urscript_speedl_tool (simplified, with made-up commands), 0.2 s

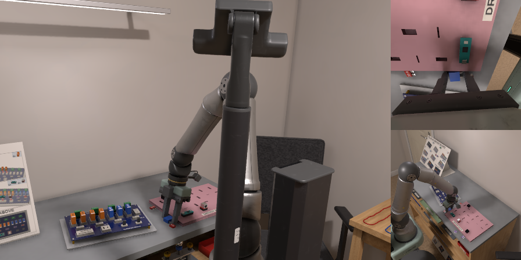R -61 609 1135, -16 98 -15, 70 0 -71, 40. Base. Camera 625, 1 25 97, 100 -4 0

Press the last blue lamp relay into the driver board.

speedl(in_tool([0.003, 0.002, -0.002, 0.00, 0.00, 0.00]), a=5)
rq_move(255)
set_base([0.000, 0.000, 0.00])
